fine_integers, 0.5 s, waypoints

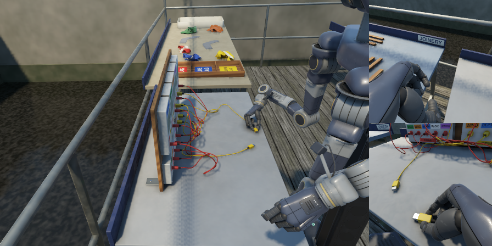R 326 -296 14, -26 62 -74, 90 43 3, 4, tips 17 32 125, 16 57 126, 6 44 72, -10 40 64, -22 39 58. L 297 462 242, 49 -37 -79, -64 -77 -3, 15, tips 17 -26 106, 17 -68 108, 7 -44 74, -10 -40 66, -22 -39 60. Base. Camera 390 963 809, 22 -82 -53, -97 -24 -3
32563,-29561,1360,-13155,-21045,-5459,397,1735,3153,12483,1574,5739,12615,634,4360,7164,-960,4047,6356,-2159,3933,5771,29712,46185,24164,26297,-9631,9219,1464,1670,-2612,10621,1733,-6778,10780,662,-4375,7408,-1011,-3997,6597,-2165,-3877,5998,0,0,0

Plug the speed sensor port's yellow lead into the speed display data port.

37721,-29885,7924,-15118,-20031,-6117,0,1718,4506,12064,1786,4377,12141,636,4367,6588,-957,4043,5937,-2079,3987,5357,29723,46154,24186,26295,-9628,9219,1497,1680,-2605,10623,1731,-6782,10775,663,-4376,7419,-1017,-3994,6585,-2140,-3873,6007,-1,-3,0
